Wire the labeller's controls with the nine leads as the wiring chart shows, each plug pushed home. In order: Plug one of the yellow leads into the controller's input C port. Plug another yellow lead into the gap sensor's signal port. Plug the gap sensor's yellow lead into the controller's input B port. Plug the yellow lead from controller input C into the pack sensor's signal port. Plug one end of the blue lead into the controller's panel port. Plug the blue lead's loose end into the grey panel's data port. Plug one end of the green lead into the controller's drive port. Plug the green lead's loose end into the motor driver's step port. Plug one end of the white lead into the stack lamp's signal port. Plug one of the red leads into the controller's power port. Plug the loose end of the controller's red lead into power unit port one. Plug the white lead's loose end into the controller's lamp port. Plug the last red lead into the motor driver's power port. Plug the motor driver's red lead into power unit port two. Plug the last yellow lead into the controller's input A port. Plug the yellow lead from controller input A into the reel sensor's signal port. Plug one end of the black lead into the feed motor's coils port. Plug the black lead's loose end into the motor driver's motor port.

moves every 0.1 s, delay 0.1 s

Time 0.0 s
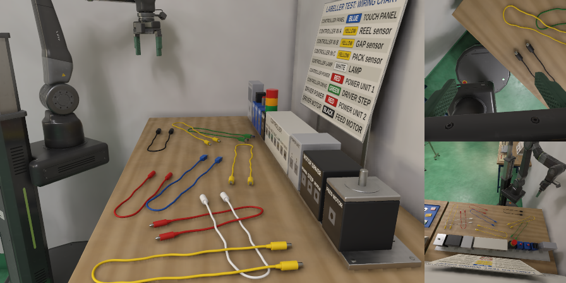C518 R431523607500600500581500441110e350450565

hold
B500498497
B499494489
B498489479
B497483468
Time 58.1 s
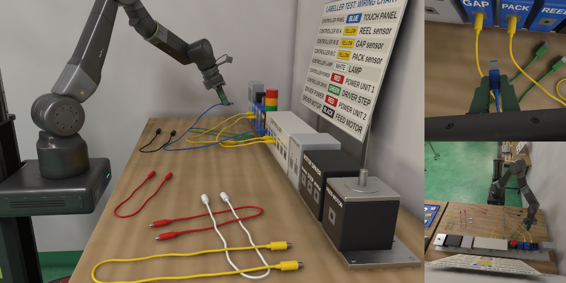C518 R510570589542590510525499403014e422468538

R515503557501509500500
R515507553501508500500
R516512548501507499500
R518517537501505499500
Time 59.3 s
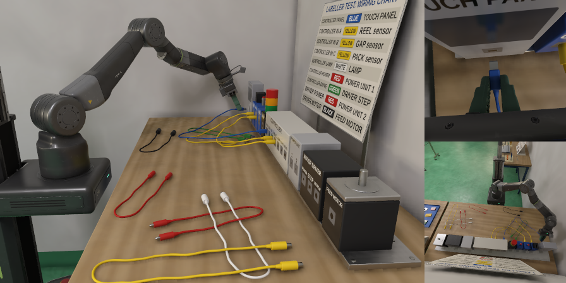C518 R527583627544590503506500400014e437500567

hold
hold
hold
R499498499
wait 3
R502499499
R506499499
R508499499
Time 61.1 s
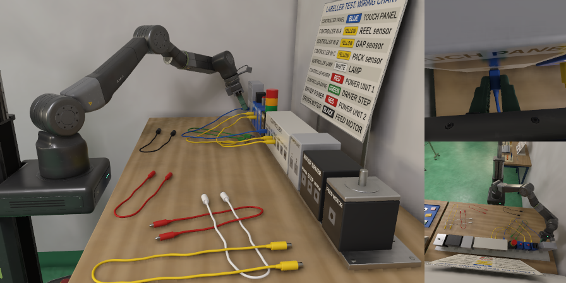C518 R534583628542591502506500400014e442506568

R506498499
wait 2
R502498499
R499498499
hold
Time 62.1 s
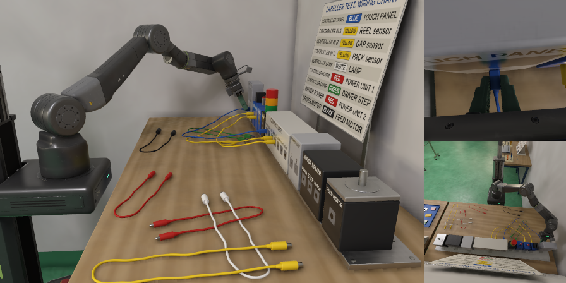C518 R534583628543590503506500400014e442505568

hold
hold
hold
hold
hold
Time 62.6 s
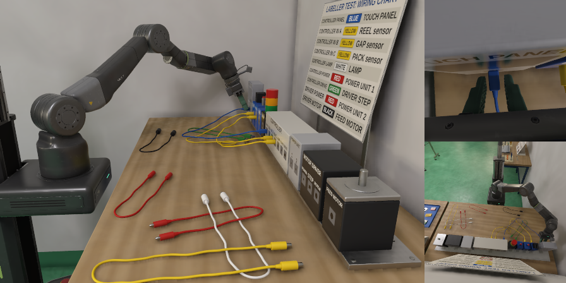C518 R535583627544590503506500400025e442505568

R498497499
R498493499
R497486497500501500500
R495480494500502500500
R492476486500504501500
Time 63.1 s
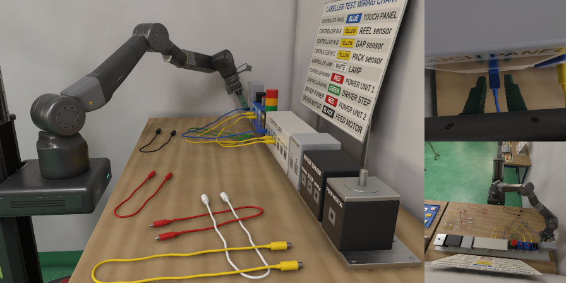C518 R534581627544590502506500400025e441504567

R490476475500507501500
R490479462500511501505
R490485451500515502500
R490492443500517503500
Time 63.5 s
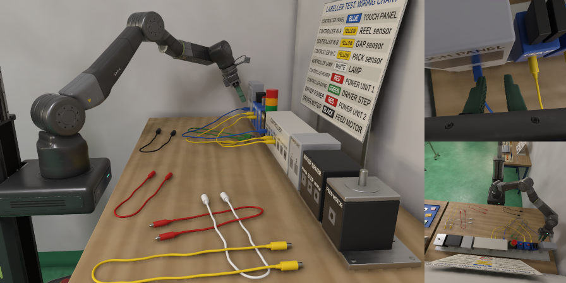C518 R531572617543590498496500400025e438494561

R489496439500518503500
R488499439501519502500
R489501440501519502500
R490505443500518502500
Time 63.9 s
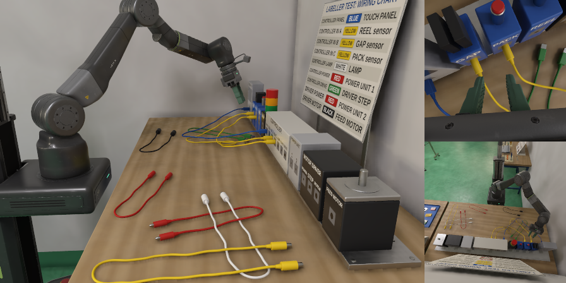C518 R527570593538592489470501405030e435482550

R490511450500517502500
R491518457501515502500
R493523463501514502500
R493525469501513502500
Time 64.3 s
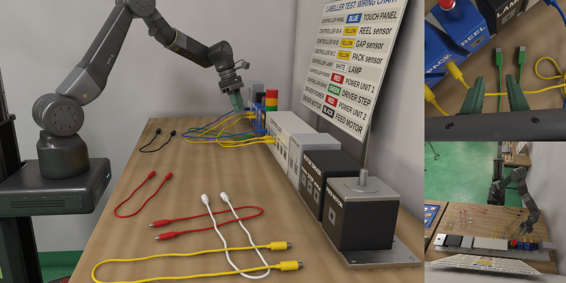C518 R524573573532593481450500414030e435476541

R494524476501511501500
R495518482500508501500
R497511488500505501500
R498506492
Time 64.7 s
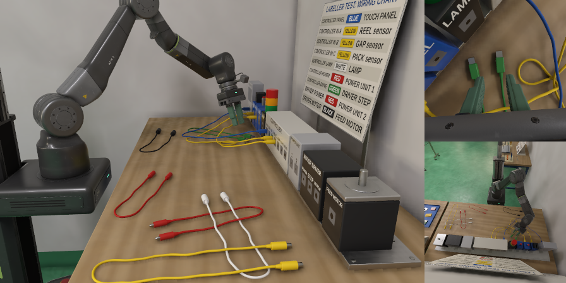C518 R522585561526594477434500425030e439478540

R499502496500501500500
hold
hold
R499499500
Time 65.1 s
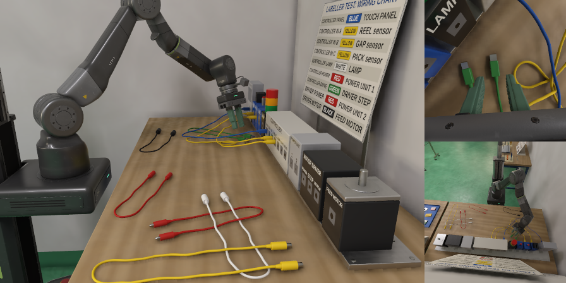C518 R521586559525594477432500426030e439478539

hold
R499500499
R501506497501499500500
R502513496501498500500
R504520495500498500500
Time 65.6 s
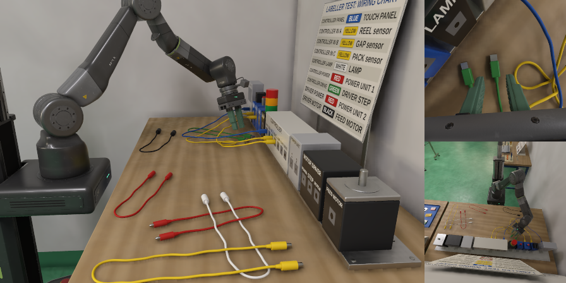C518 R522588559525594477433500426030e440479540

R505522494500497500500
R504518494
R502511495
R500504498
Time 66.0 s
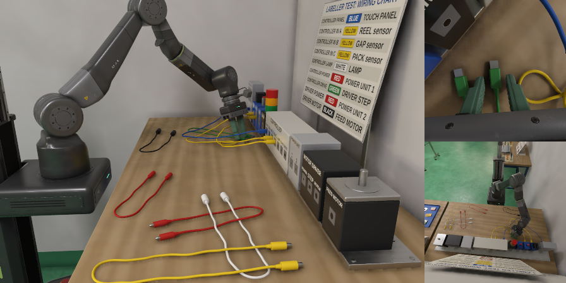C518 R524597557526594478436500424030e444482541

hold
hold
R499499499500500499470
hold
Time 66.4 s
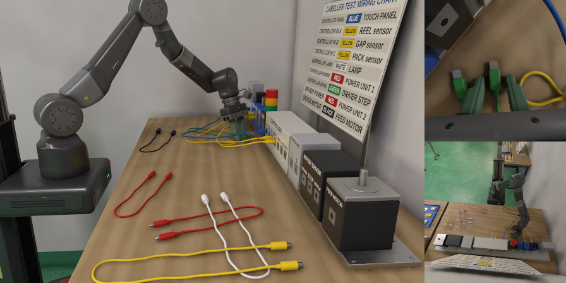C518 R524597557526594478436500424030e445483541

hold
hold
hold
hold
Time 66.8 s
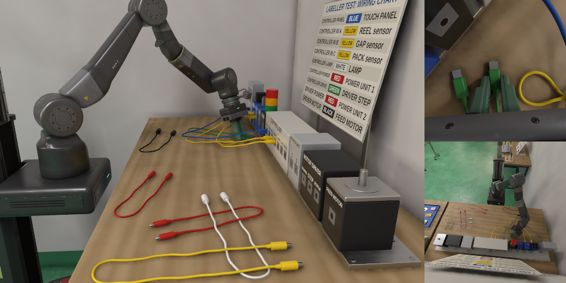C518 R524597557527594478436500424014e444483541

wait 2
R499495499
R499489499
R499478499500499500500
R500468499500497500500
R499455499500494500500
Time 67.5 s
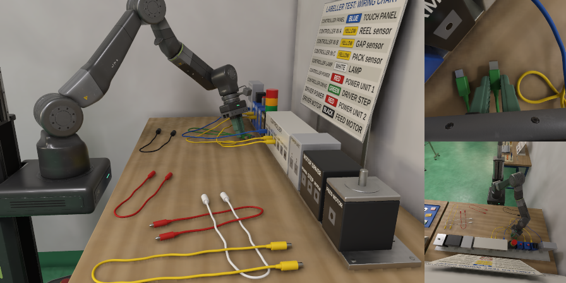C518 R524595556527594478436500423014e443481540

R499445498500491500500
R499438498500489500500
R499436497500487500500
R497435494500486500500
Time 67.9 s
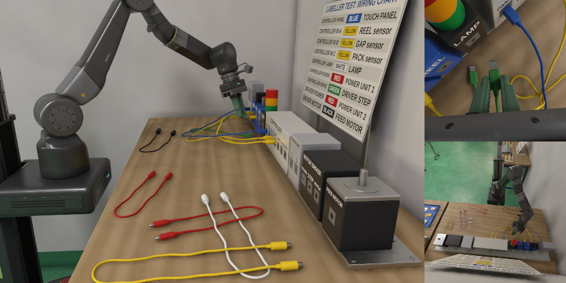C518 R524575556529594481444500417014e434471533

R495435491500487500500
R492436487500487500500
R491437484500487500500
R490437482500487500500
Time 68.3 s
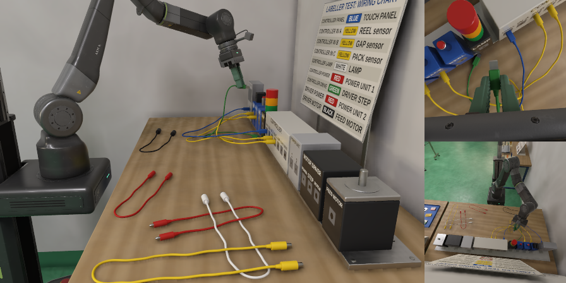C518 R522544553533594488464501407014e423462523

R490437482499487500500
R490438482500487500500
R489438481500487500500
R489440481500487500500
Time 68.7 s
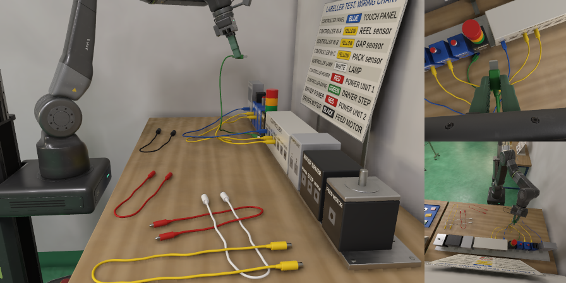C518 R519518546534594495483501401014e413456514

R490446480500487500500
R494463477500490500500
R497483473500492500500
R501510469500495500500
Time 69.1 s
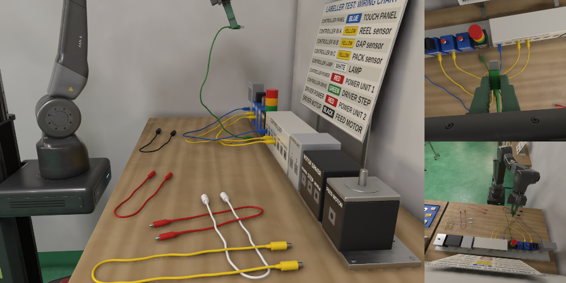C518 R515496537535594501501501400014e407454509

R504530465
R506544462
R507549461499500500500
R507551461
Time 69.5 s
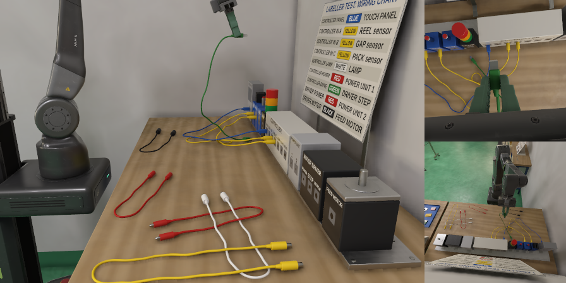C518 R517506523535594503505501400014e406453504

R507552461
R507552461
R507551461
R507551461
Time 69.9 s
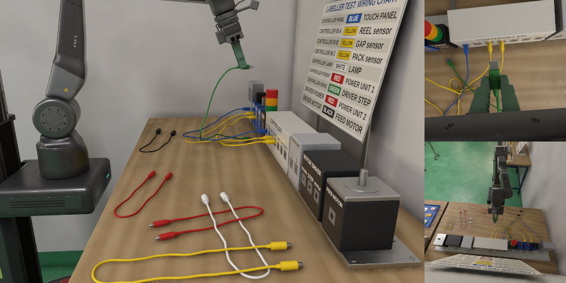C518 R520526508535594502506500400014e410454501

R507551461
R506551461
R507551461
R508550463
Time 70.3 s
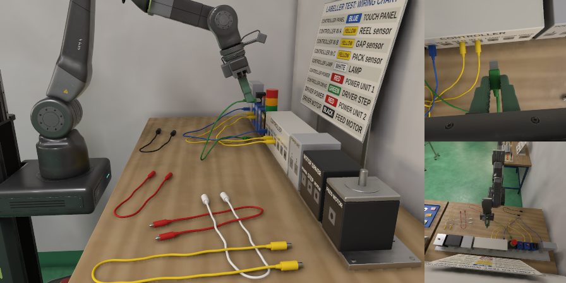C518 R524551490535594502506501400014e420457498

R509549466
R511545473
R514541481
R515532490
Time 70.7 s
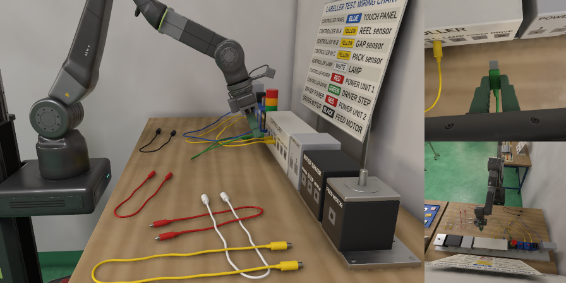C518 R528570477534594502506501400014e435464493

R513523496500500499500
R509513499
R505506500
R502501501
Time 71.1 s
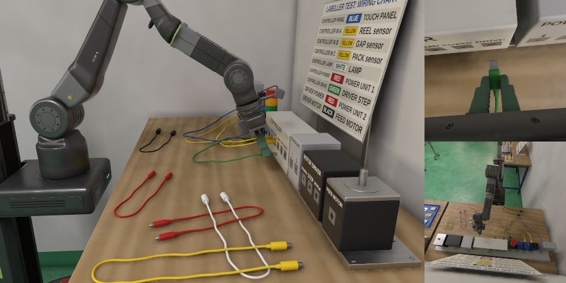C518 R535583473535594502506500400014e444470491

hold
hold
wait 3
R500499501
hold
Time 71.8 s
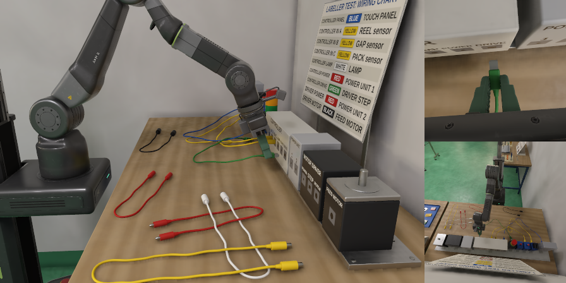C518 R536584473535594502506500400014e445471491

R499500501
hold
hold
R503498500
